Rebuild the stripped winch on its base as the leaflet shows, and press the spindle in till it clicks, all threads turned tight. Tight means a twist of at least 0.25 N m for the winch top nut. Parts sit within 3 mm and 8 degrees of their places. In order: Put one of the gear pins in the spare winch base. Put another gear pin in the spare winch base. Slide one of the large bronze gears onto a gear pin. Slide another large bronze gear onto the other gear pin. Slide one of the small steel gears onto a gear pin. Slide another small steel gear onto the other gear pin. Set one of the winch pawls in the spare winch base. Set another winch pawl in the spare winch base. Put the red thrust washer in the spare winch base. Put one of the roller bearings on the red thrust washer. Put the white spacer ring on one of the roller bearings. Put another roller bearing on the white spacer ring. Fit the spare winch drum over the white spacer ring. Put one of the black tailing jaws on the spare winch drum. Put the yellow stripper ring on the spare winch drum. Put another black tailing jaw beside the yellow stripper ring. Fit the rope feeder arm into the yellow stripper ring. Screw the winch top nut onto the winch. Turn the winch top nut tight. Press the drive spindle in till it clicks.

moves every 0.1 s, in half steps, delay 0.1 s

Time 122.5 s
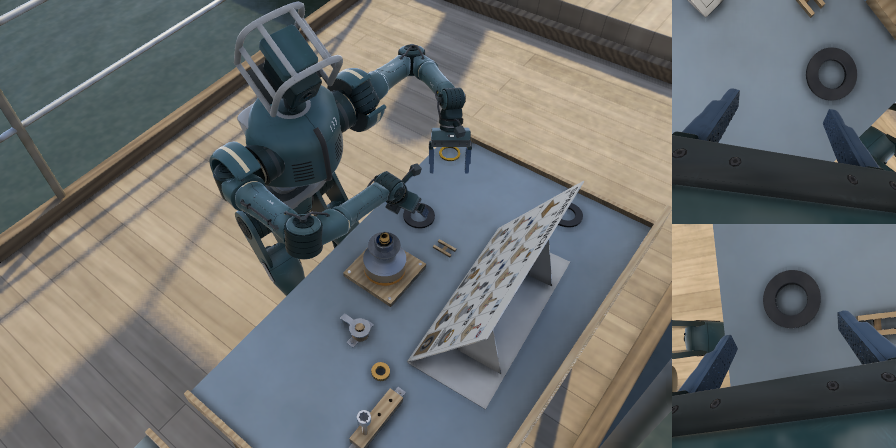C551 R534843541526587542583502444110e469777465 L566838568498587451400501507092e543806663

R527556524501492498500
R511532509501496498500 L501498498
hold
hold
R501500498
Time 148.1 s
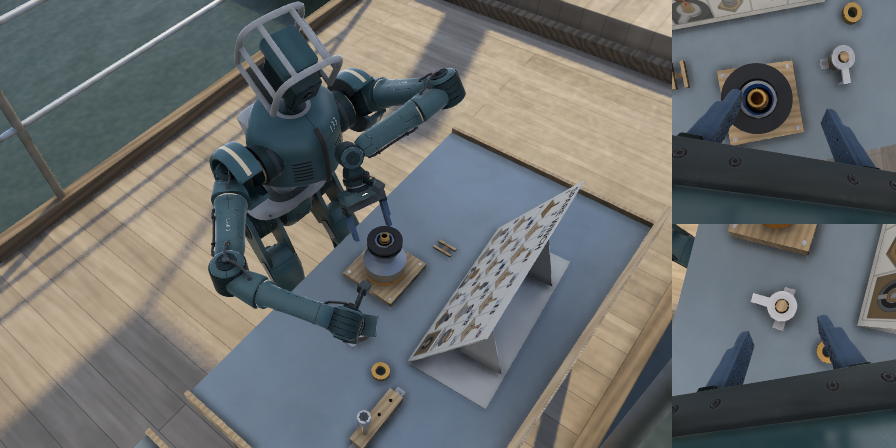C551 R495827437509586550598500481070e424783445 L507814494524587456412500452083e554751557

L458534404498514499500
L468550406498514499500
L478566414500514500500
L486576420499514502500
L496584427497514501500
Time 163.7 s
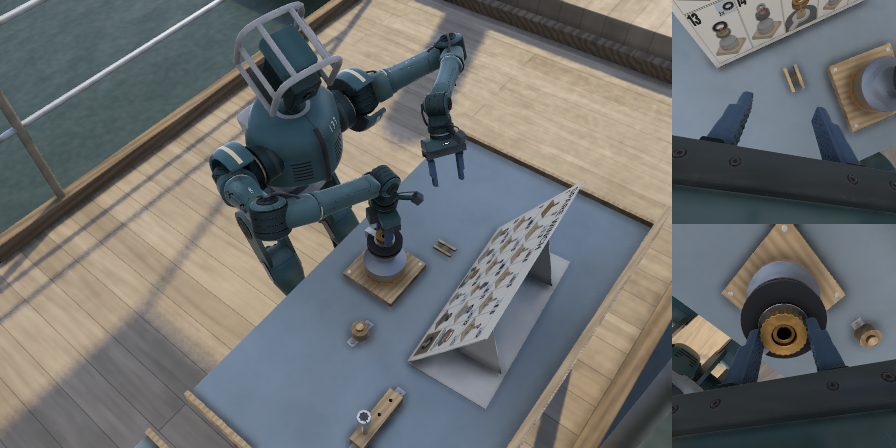C551 R513824499499600500523500403047e451753462 L561815538516587453404501470065e570778636

R502502501500608500500e500470520
R502502501500608500500
R502502501500606500500
R502502501500604500500
R502502501498606499500e503466529
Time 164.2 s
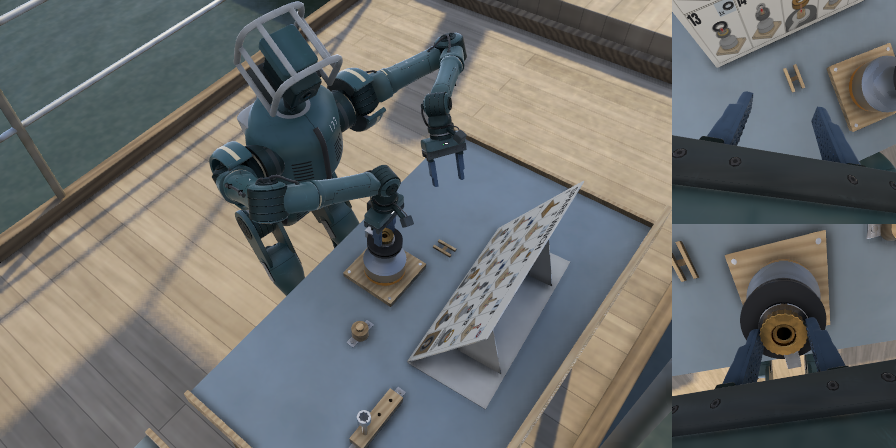C551 R513824499499600501430500429047e451746467 L561815538516587453404501470065e570778636

R502502501498606499500
R502502501500606500500
R500502500500606500500
R500502500500606500500e504466541
R500500500500598500500
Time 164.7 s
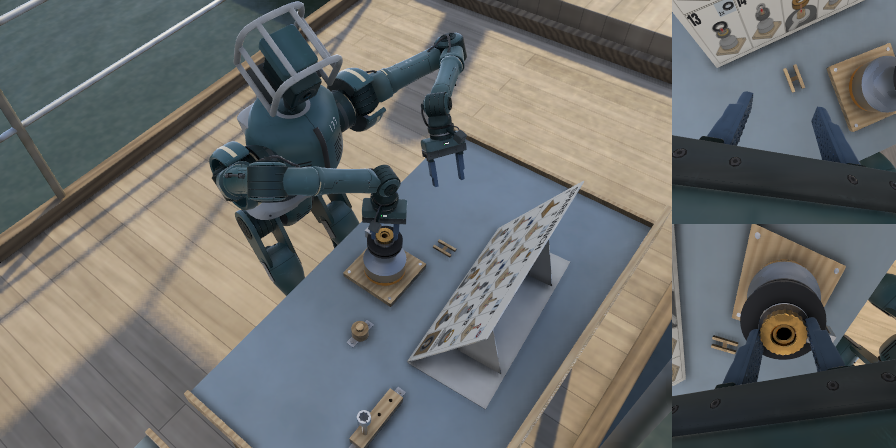C551 R513824499499600500402499521047e451737474 L561815538516587453404501470065e570778636

R500500500500560500500
R500500500500522500500
hold
hold
R500502500500500500510
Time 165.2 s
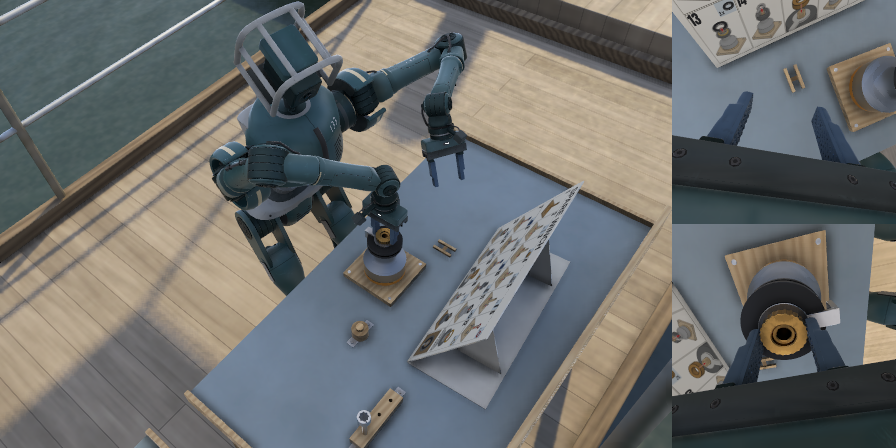C551 R514824499499600500423499563047e451733480 L561815538516587453404501470065e570778636

hold
hold
hold
R500500500500492500500
R500498500500456500500
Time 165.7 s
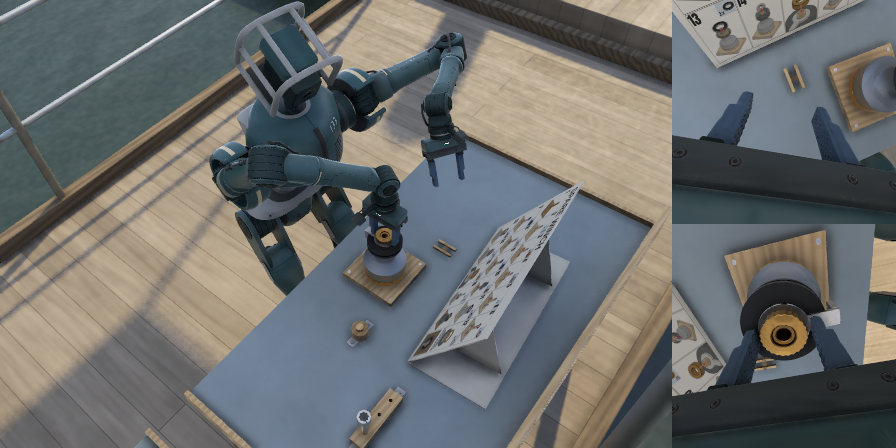C551 R514824499499600500423499563057e452733480 L561815538516587453404501470065e570778636

R501498498500418500500
R501500498500398500500
R501500498500394500500
R500500500500394500500
R500500500500396500500
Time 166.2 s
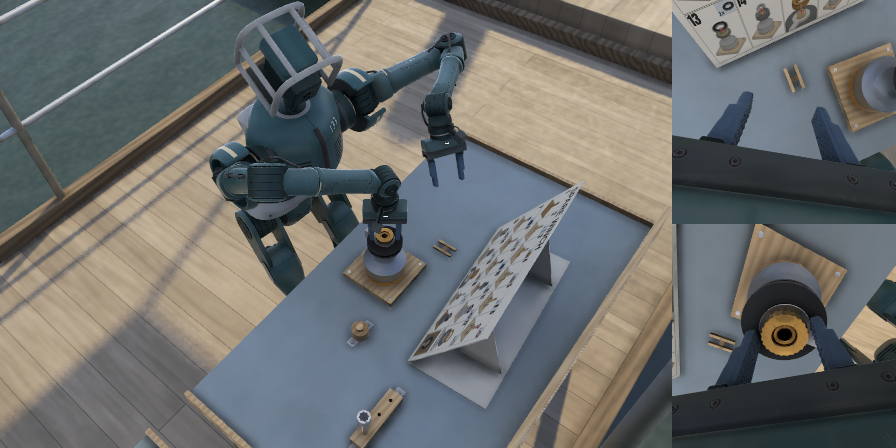C551 R514824499499600500400499496057e451739472 L561815538516587453404501470065e570778636

R500502500500394500500
R500500500500394500500
R500500500500394500500
R500500500500394500500e499526482
R500500500500394500500
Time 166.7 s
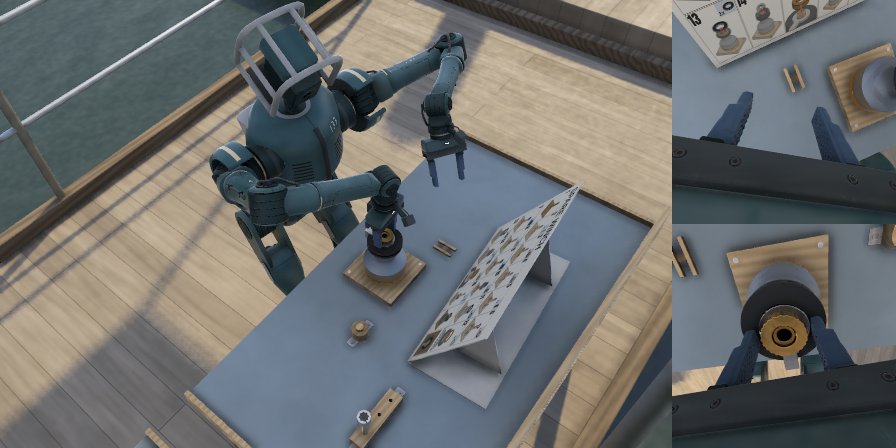C551 R514824499499600500450500413057e451748465 L561815538516587453404501470065e570778636

R500500500500394500500
R500500500500394500500
R500500500500394500500
R500500500500394500500e500520489
R500500500500394500500
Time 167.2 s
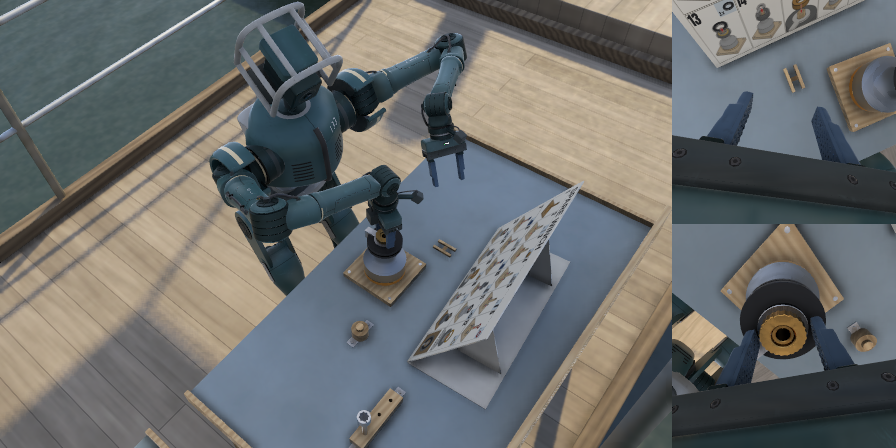C551 R514824499499600500547500411057e451756460 L561815538516587453404501470065e570778636

R500500500500394500500
R500500500500394500500
R500500500500394500500
R500500500500394500500e502518494
R500500500500394500500
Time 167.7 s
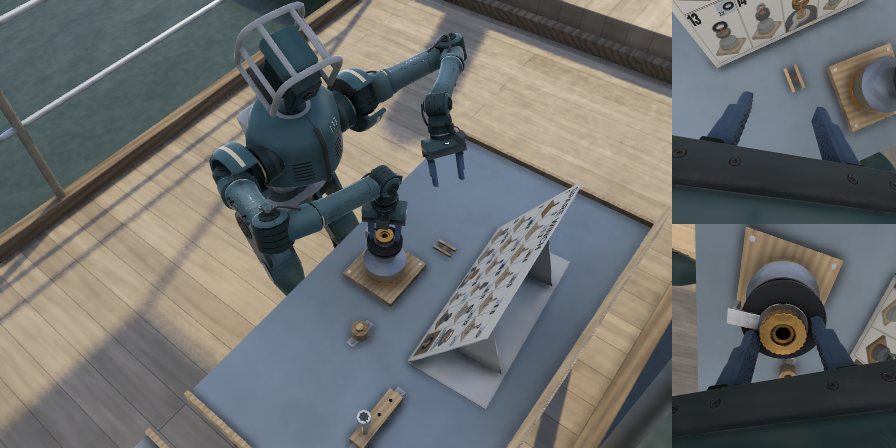C551 R514824499500600500600500492057e452763458 L561815538516587453404501470065e570778636

R500502500500394500500
R500500500500394500500
R500500500500394500500
R500500500500394500500e503514497
R500500500500400500500
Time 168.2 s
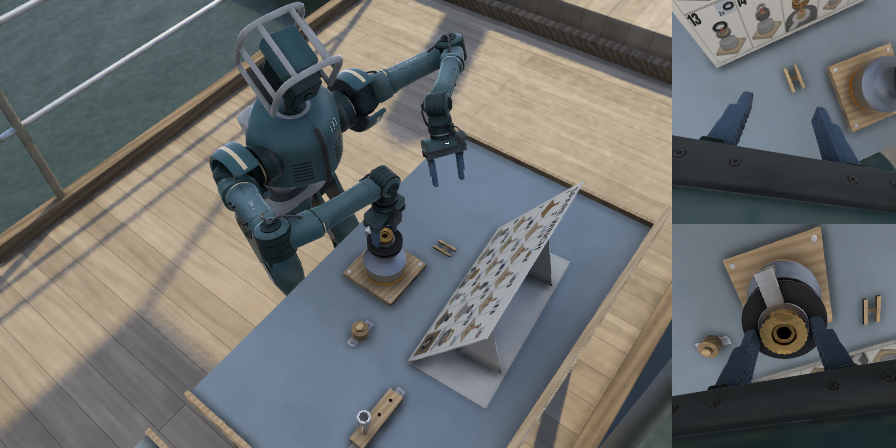C551 R514824499500600501561500580057e452768456 L561815538516587453404501470065e570778636

R500500500500438500500
R500502500500478500500
R500500500
R500500500500500500487
hold
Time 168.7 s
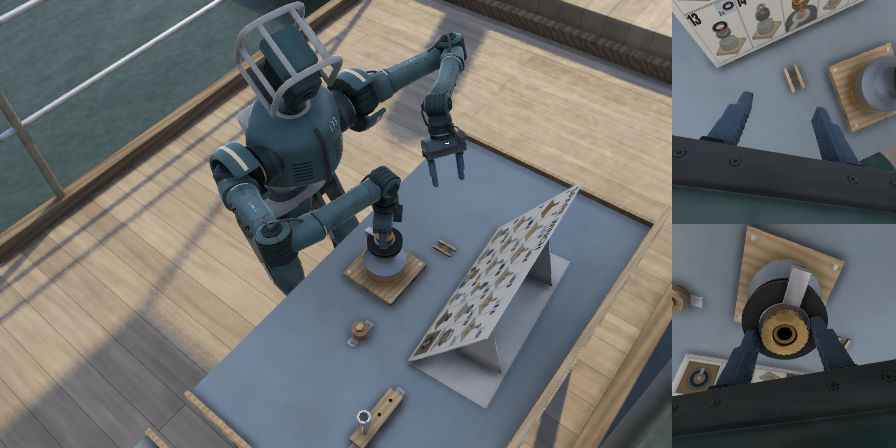C551 R514824499499600501516499599057e452770456 L561815538516587453404501470065e570778636

hold
hold
R500500500498508499500
R500500500498546499496
R500500500500584500500e498484504
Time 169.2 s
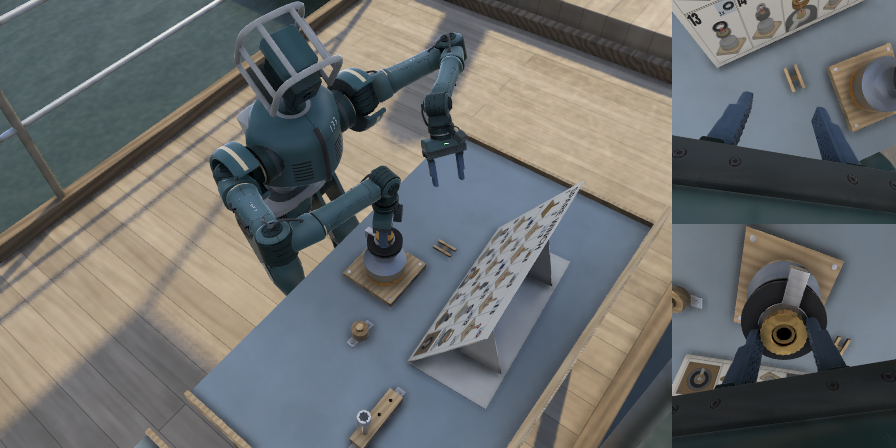C551 R514824499500600501519499598048e452770456 L561815538516587453404501470065e570778636

R500500500500602500500
R500500500500606500500
R500500500500608500500e497474507
R500500500502608501500
R500500500502606501500
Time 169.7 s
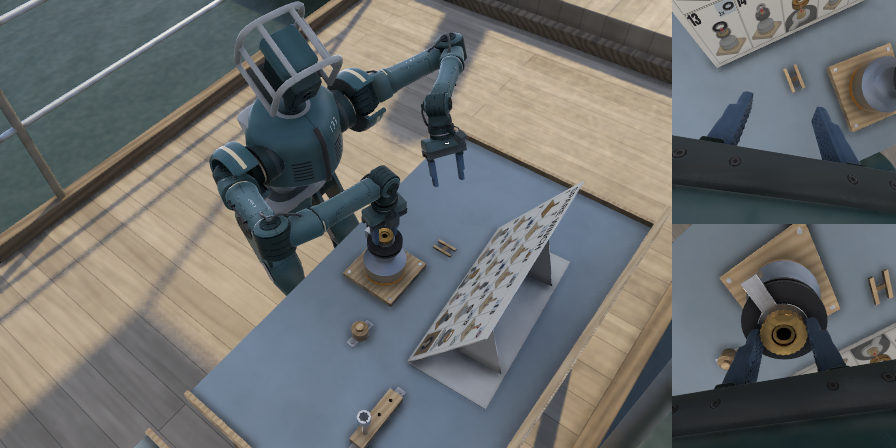C551 R514824499500600500589500545047e452765457 L561815538516587453404501470065e570778636

R500500500500606500500
R502500501500606500500e500474511
R502500501500606500500
R502500501500606500500
R502500501500606500500
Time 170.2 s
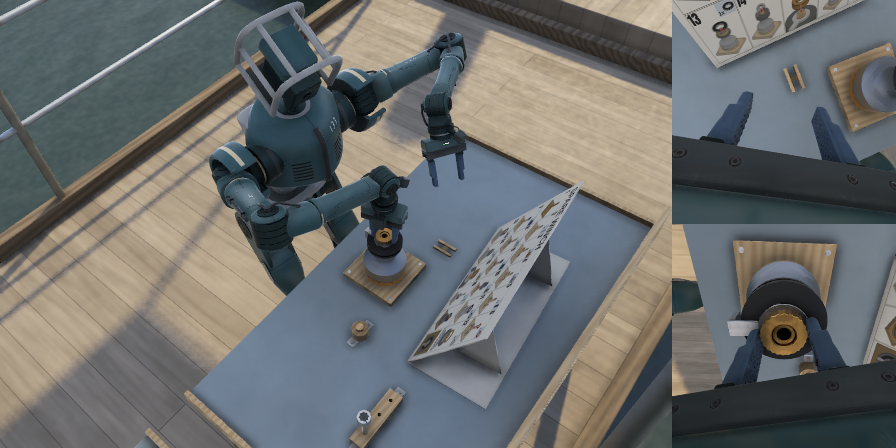C551 R513824499500600500586500449047e451759459 L561815538516587453404501470065e570778636

R502500501502608501500e499472513
R503498499502606501500
R503498499500606500500
R503500499500606500500
R503500499500608500500e498470519
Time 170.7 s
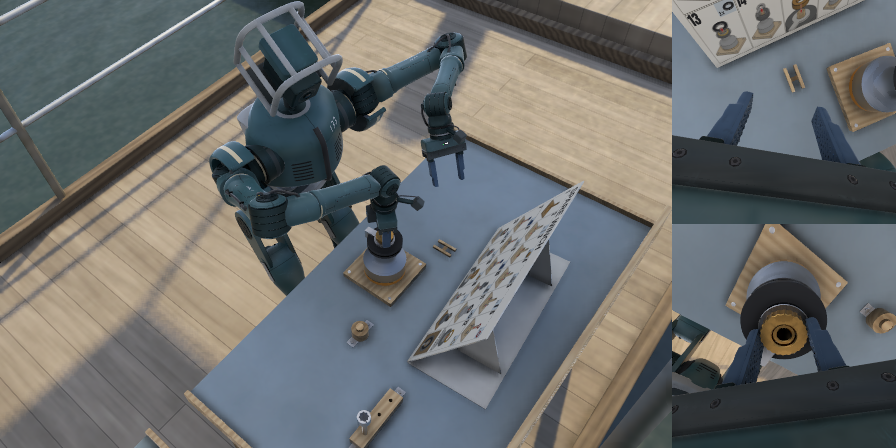C551 R513824499499600500503500400047e451753462 L561815538516587453404501470065e570778636

R503500499500606500500
R503500499500606500500
R503500499500606500500
R503500499500608500500e499466528
R503500499498608499500
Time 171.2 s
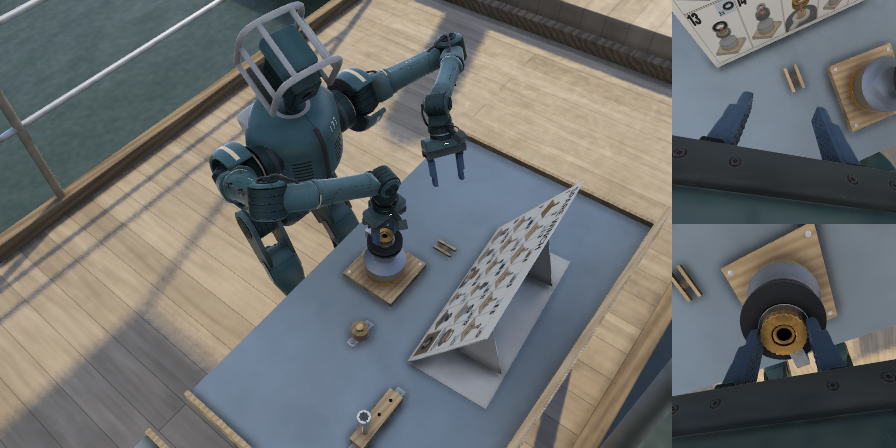C551 R513824499499600501417500444047e451745467 L561815538516587453404501470065e570778636

R501500498498606499500
R501500498500606500500
R501500498500606500500
R501500498500600500500
R501498498500562500500
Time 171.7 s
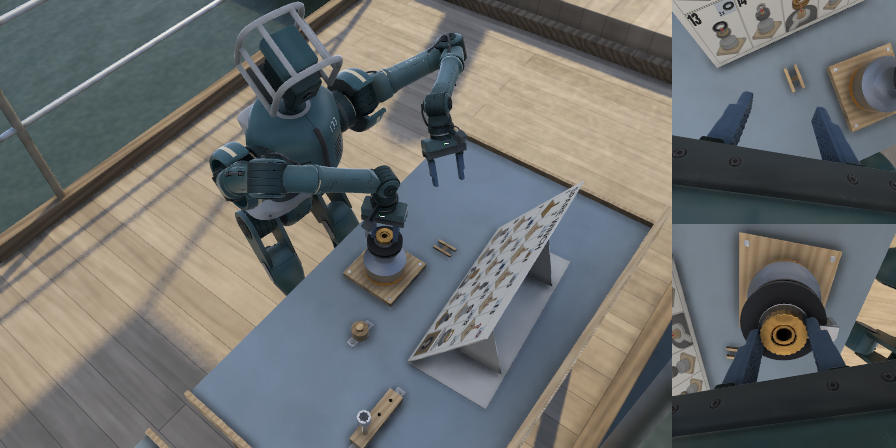C551 R514824499500600501408499540047e451736476 L561815538516587453404501470065e570778636

hold
hold
R501498498499500502500
hold
hold
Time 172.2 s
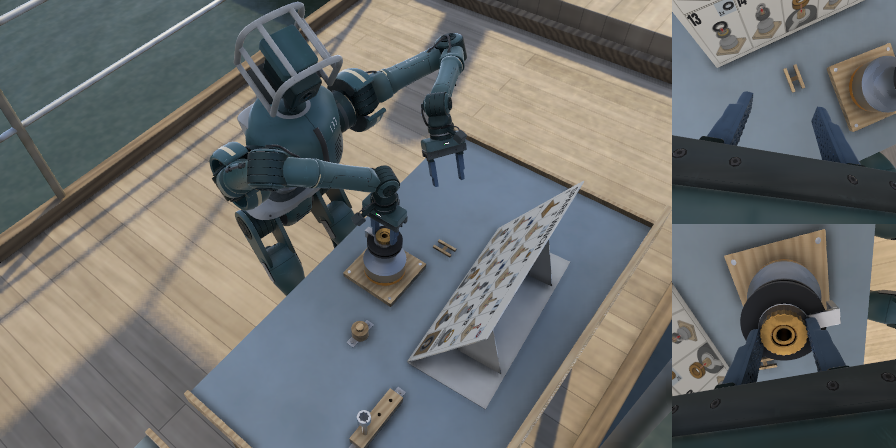C551 R514824499499600501423499564047e451734479 L561815538516587453404501470065e570778636

R501498498500498500510
hold
hold
R499500502500500500500
R499502502500492500500
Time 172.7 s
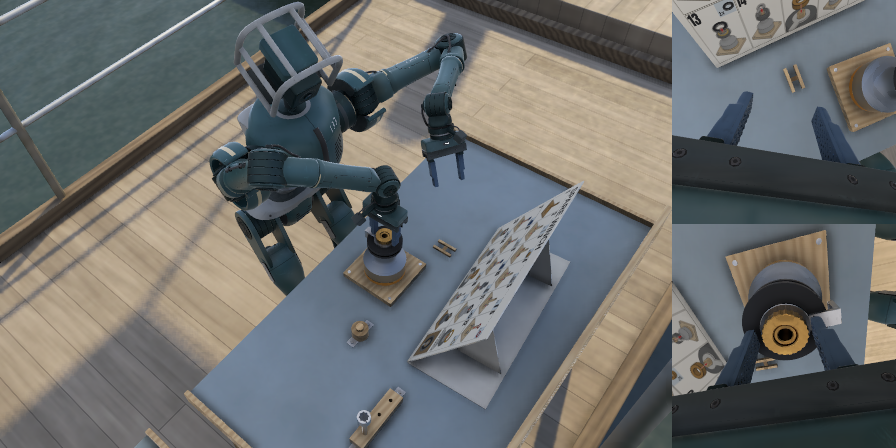C551 R514824499499600500423499564057e451734479 L561815538516587453404501470065e570778636

R500500500500454500500
R500500500500416500500
R500500500500398500500
R500500500500394500500
R500500500500394500500e499528471
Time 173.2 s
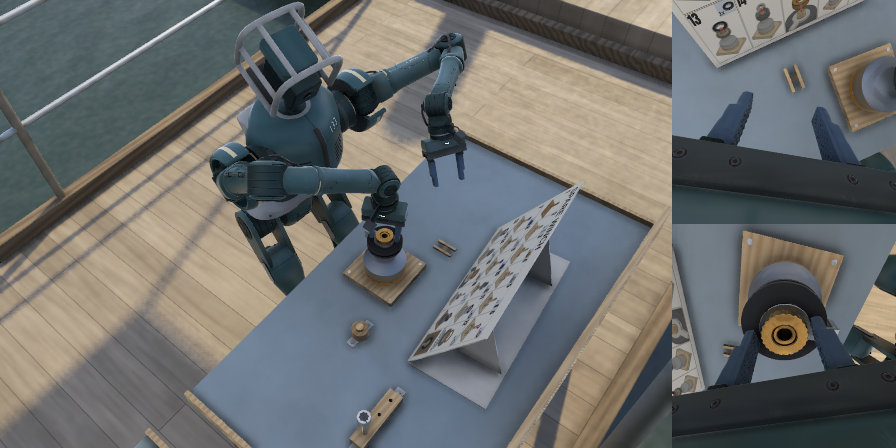C551 R514824499499600500401499516057e451739473 L561815538516587453404501470065e570778636

R500502500500394500500
R500500500500394500500
R500500500500394500500
R500500500500394500500
R500502500500394500500
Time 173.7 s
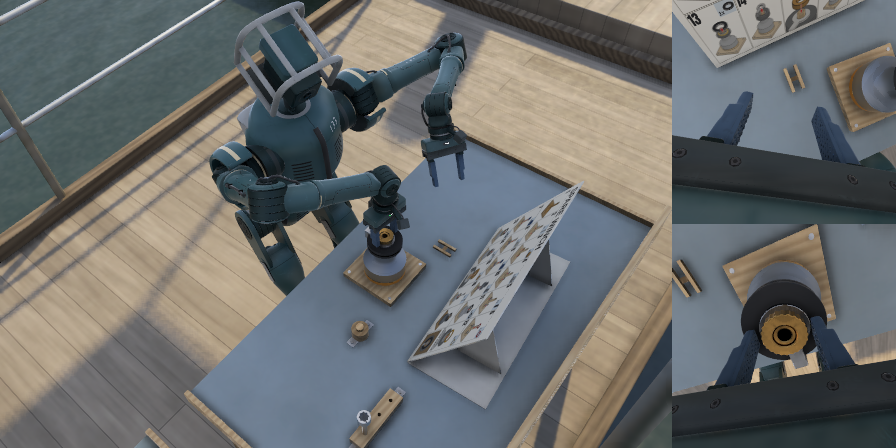C551 R514824499499600500434500425057e451747466 L561815538516587453404501470065e570778636

R500502500500394500500e500524485
R500500500500394500500
R500498500500394500500
R500500500500396500500
R500502500500394500500
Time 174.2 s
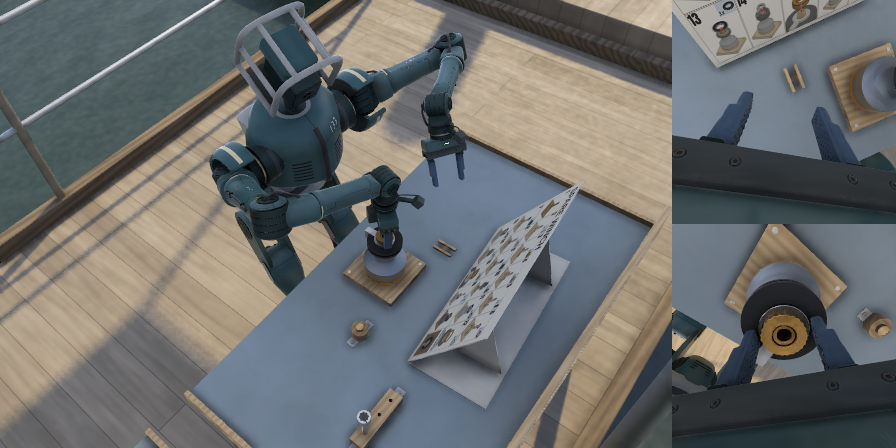C551 R514824499499600500528500404057e451755461 L561815538516587453404501470065e570778636

R500500500500394500500e500522489
R500500500500394500500
R500500500500394500500
R500500500500394500500
R500500500500394500500e501516494
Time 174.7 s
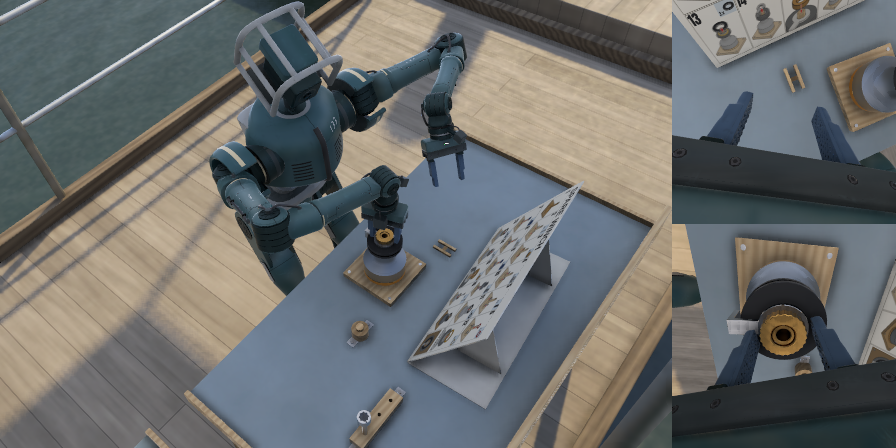C551 R514824499499600500596501472057e452762458 L561815538516587453404501470065e570778636

R500500500500394500500
R500500500500394500500
R500502500500394500500
R500502500500392500500
R500500500500392500500e502514496
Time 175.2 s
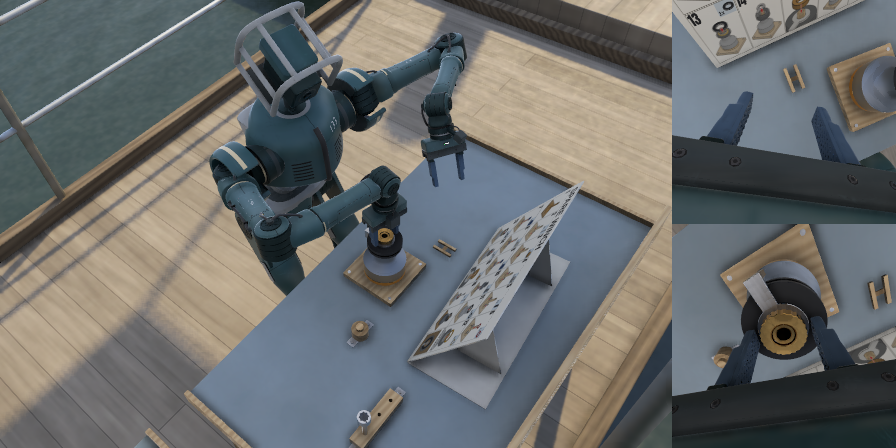C551 R514824499500600500575500566057e452767456 L561815538516587453404501470065e570778636

R500498500500402500500
R500500500500440500500
R500502500500478500500
R500500500
R500500500500500500487
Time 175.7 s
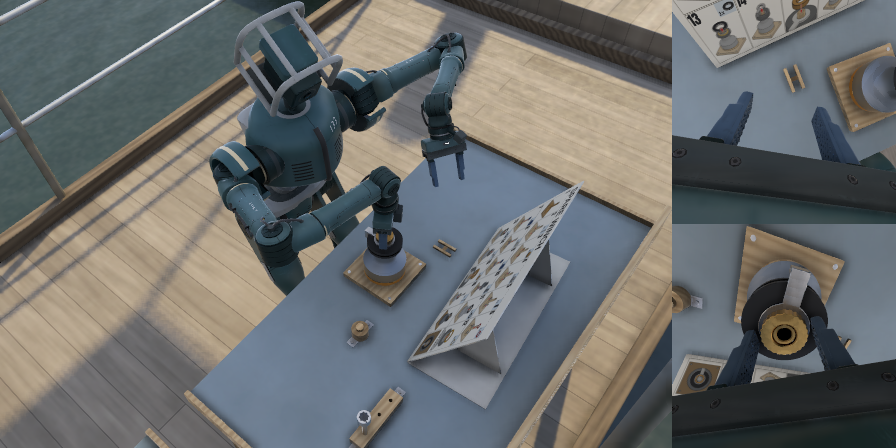C551 R514824499499600501516499599057e453771456 L561815538516587453404501470065e570778636

hold
hold
hold
R500500500500508500500
R500500500500546500495
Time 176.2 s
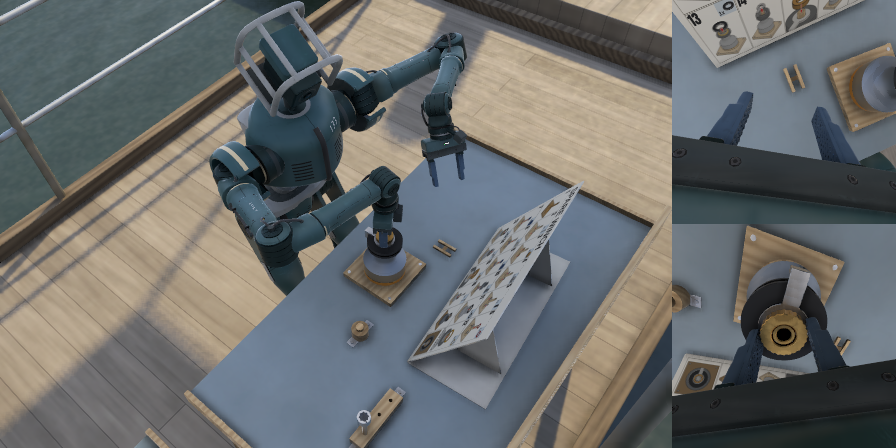C551 R514824499499600501516499599048e453771456 L561815538516587453404501470065e570778636

R500500500500584500500
R500500500500602500500e498478506
R500500500500606500500
R500500500499606502500
R500500500499608502500
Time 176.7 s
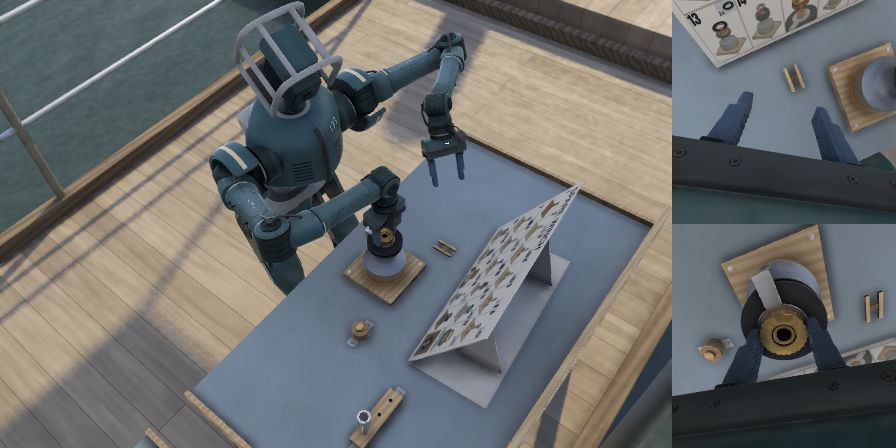C551 R514824499500600501578500563048e452767456 L561815538516587453404501470065e570778636

R500500500500608500500e497476507
R500500500500606500500
R502500501500606500500
R502500501500606500500e500474511
R502500501500606500500
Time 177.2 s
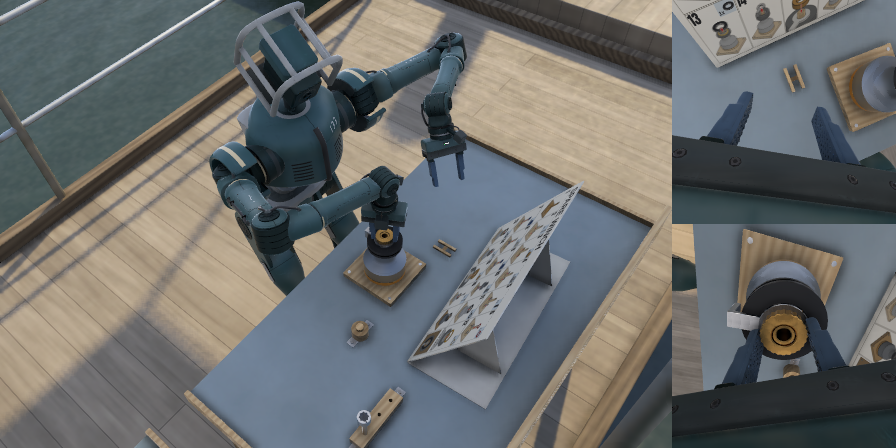C551 R513824499500600500595500467048e451762458 L561815538516587453404501470065e570778636

R502500501502606501500
R502500501502606501500
R502500501500608500500e498472514
R503498499500608500500
R503498499500606500500
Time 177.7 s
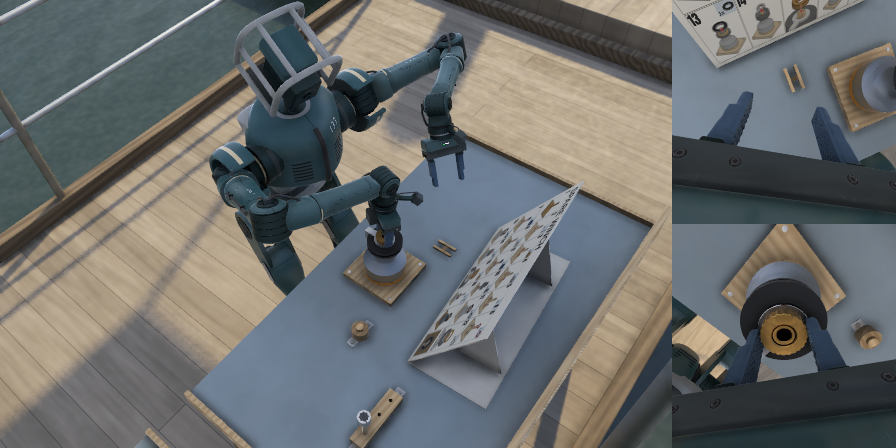C551 R513824499499600500523500403048e451755461 L561815538516587453404501470065e570778636

R503498499500606500500e499470517
R503498499500608500500
R503498499500606500500
R503498499500606500500
R503498499498606499500e499464528
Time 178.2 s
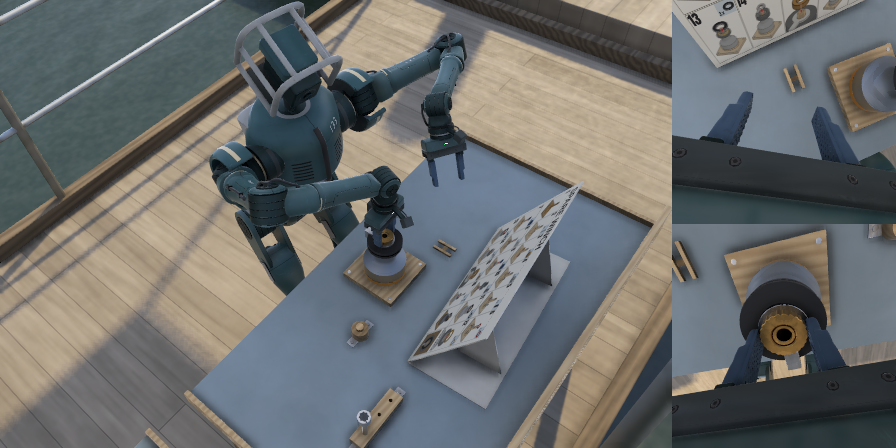C551 R513824499499600501430500429048e451747466 L561815538516587453404501470065e570778636

R503498499498606499500
R501498498498608499500
R501498498500608500500
R501498498500606500500
R501498498500598500500
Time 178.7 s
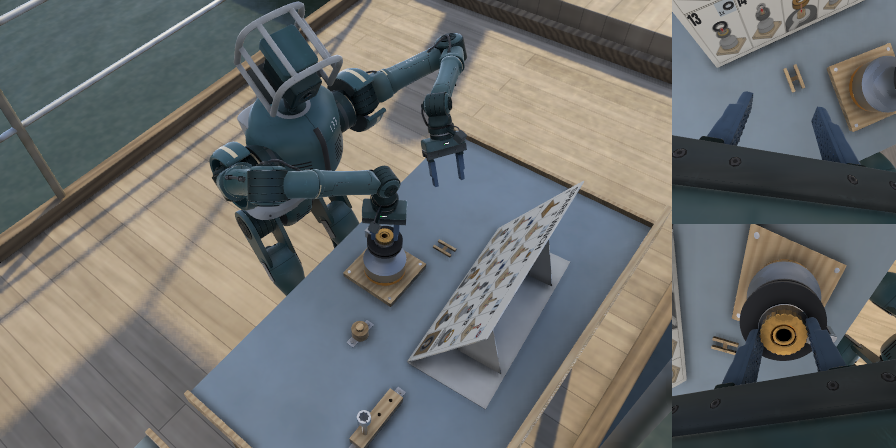C551 R513824499499600501402499522048e451739473 L561815538516587453404501470065e570778636

R501498498500560500500
R501498498500522500500
hold
hold
R501498498499498502510
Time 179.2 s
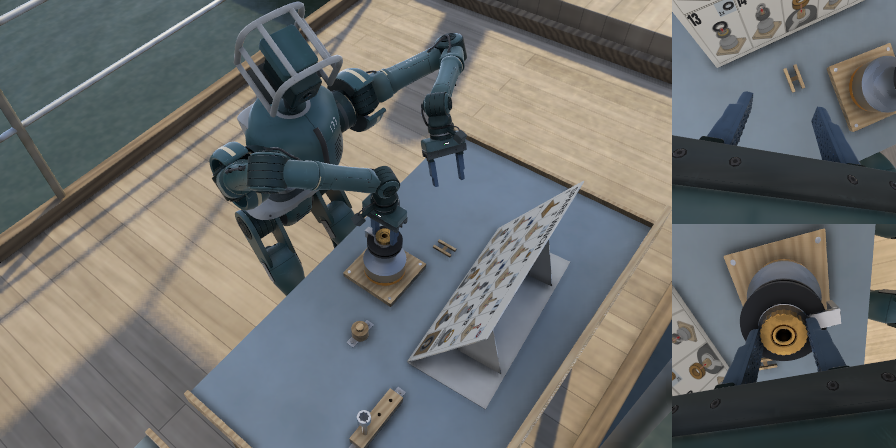C551 R514824499500600501423499564048e451735477 L561815538516587453404501470065e570778636

hold
hold
R499502502500500500500
R499502502500492500500
R500500500500454500500
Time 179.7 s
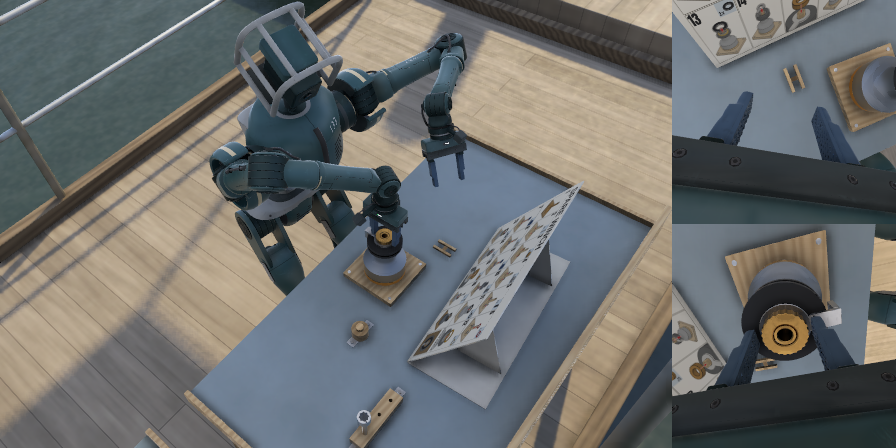C551 R514824499499600501423499564058e451735477 L561815538516587453404501470065e570778636

R500500500500416500500
R498500499500398500500e497526471
R498500499500394500500
R500500500501394498500
R502500501500394500500
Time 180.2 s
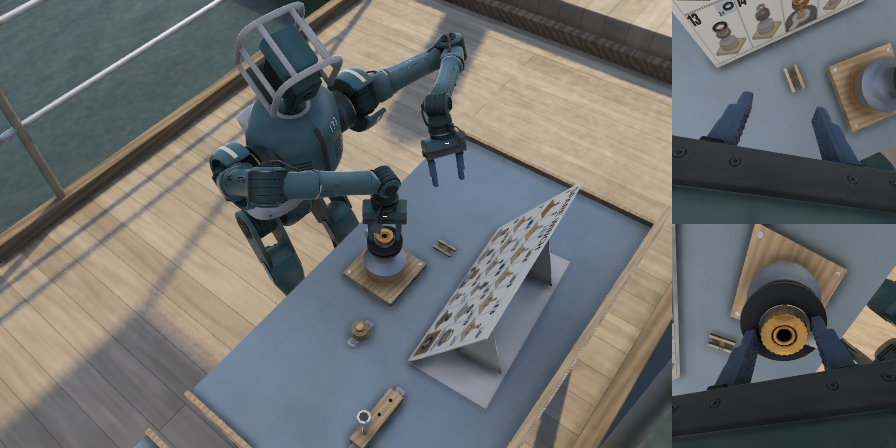C551 R513824499499600500400499496058e451741471 L561815538516587453404501470065e570778636

R500500500500394500500
R500500500500394500500
R501500498500394500500
R500500500500396500500e500524485
R500500500500394500500
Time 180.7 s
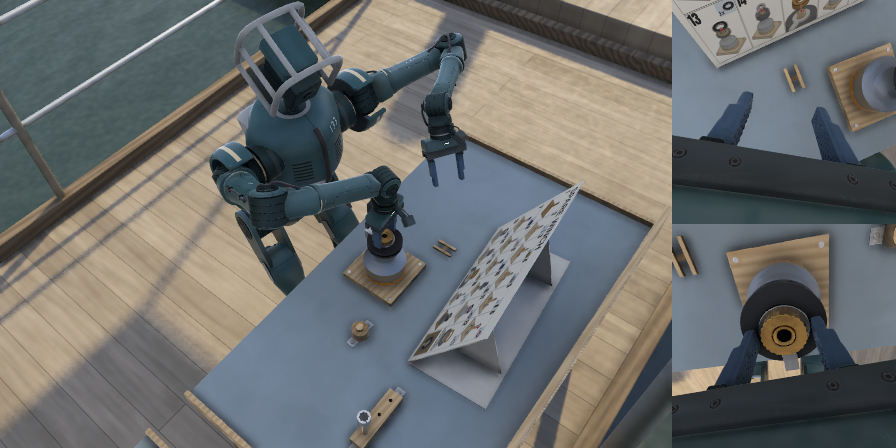C551 R514824499499600500450500413058e451750464 L561815538516587453404501470065e570778636

R500500500500394500500
R500500500501394498500
R500500500501394498500
R500502500500394500500e504520491
R500502500500394500500
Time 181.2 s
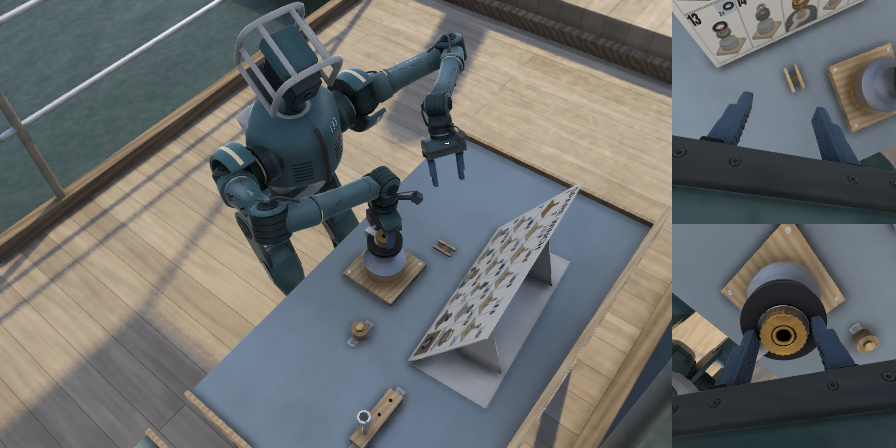C551 R514824499500600501546501411058e451758460 L561815538516587453404501470065e570778636

R500500500500394500500
R500500500498394499500
R500500500500394500500
R500500500500394500500
R500500500500394500500e502514496
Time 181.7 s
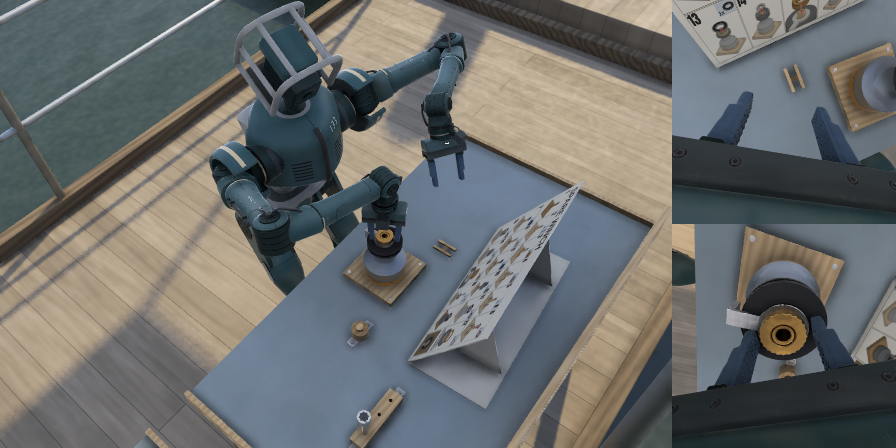C551 R514824499500600500600501492058e452764457 L561815538516587453404501470065e570778636

R500500500500394500500
R500500500500394500500
R500500500500394500500
R500500500500394500500
R500500500500400500500
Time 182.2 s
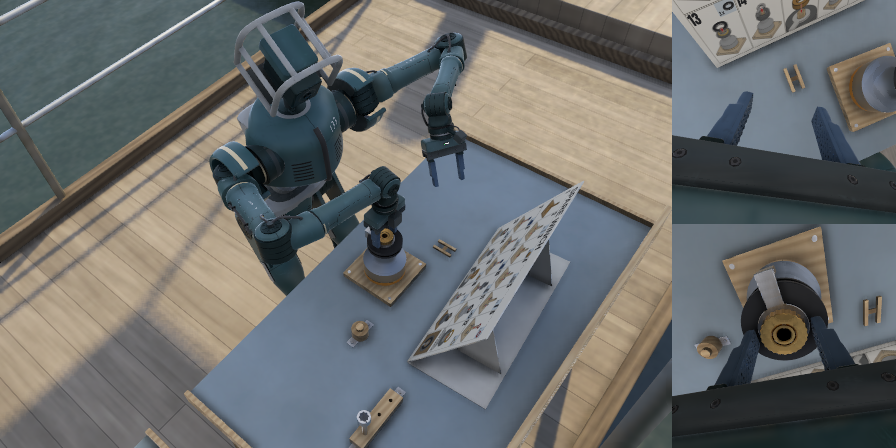C551 R514824499499600501560500580058e452769456 L561815538516587453404501470065e570778636

R500502500500436500500
R500500500
hold
R500500500500500500487
hold
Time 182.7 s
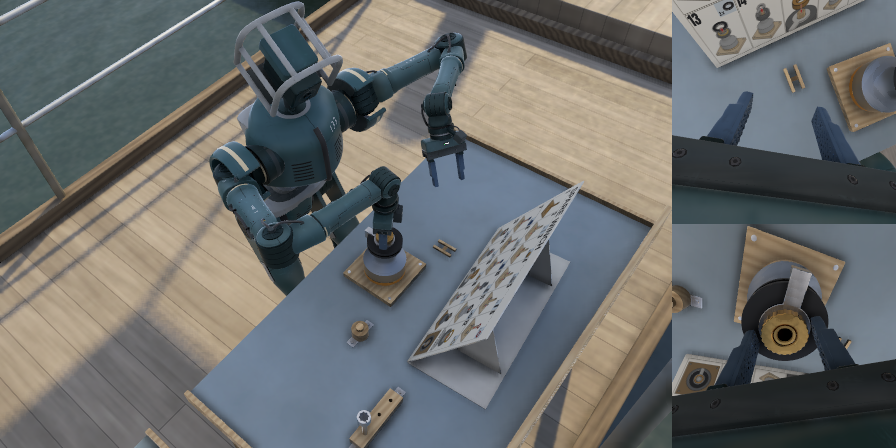C551 R514824499499600501516500599058e453772456 L561815538516587453404501470065e570778636

hold
R500500500
R500500500500508500500e499490502
R500500500500546500496
R500500500500586500500
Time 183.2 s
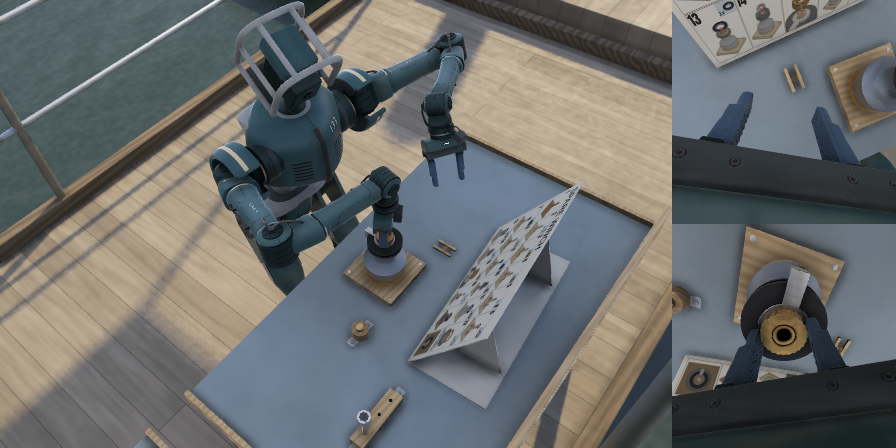C551 R514824499499600501518499598047e453771456 L561815538516587453404501470065e570778636

R500500500500602500500
R500500500500606500500e498478506
R500500500500606500500
R500500500499606502500
R500500500499606502500
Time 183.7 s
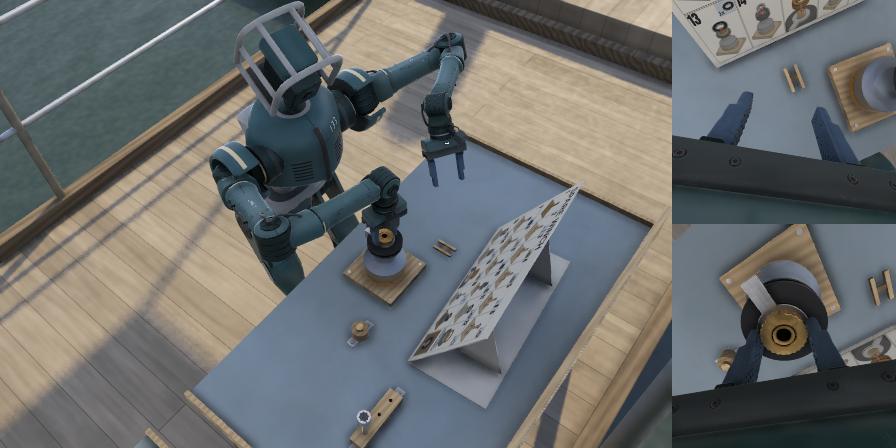C551 R514824499500600501589500545047e452766457 L561815538516587453404501470065e570778636

R500500500500608500500e499478508
R502500501500606500500
R502500501500606500500
R502500501500606500500e498474510
R502500501500606500500
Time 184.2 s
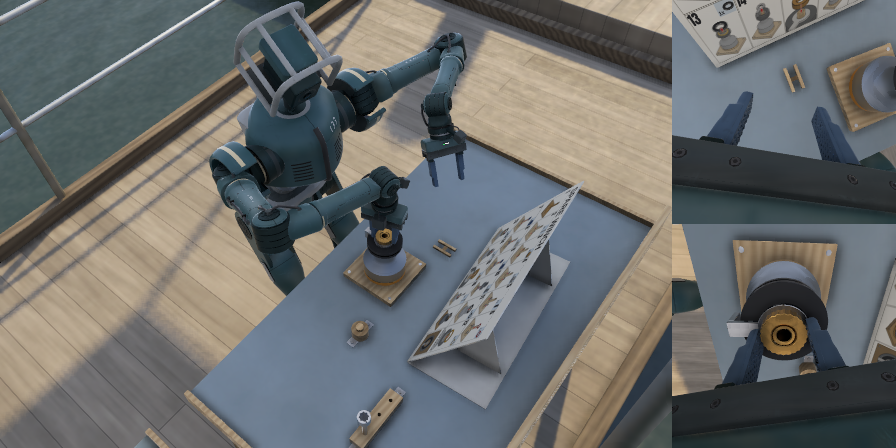C551 R513824499499600500586501449047e452761458 L561815538516587453404501470065e570778636

R502500501500606500500
R503500499500606500500e497474512
R503500499500608500500
R503500499500606500500
R503500499501606498500e497470516
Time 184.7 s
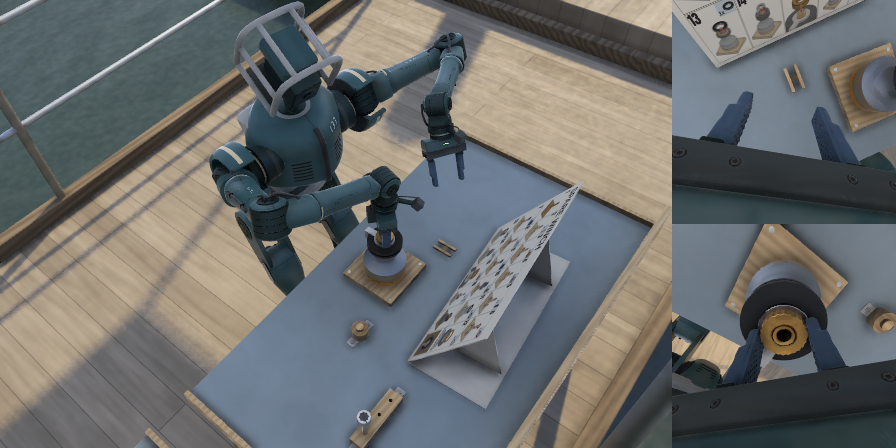C551 R513824499499600500502500400047e451754462 L561815538516587453404501470065e570778636

R503500499500606500500
R503500499500606500500
R503500499498606499500
R503500499498608499500
R501500498500608500500e501464529
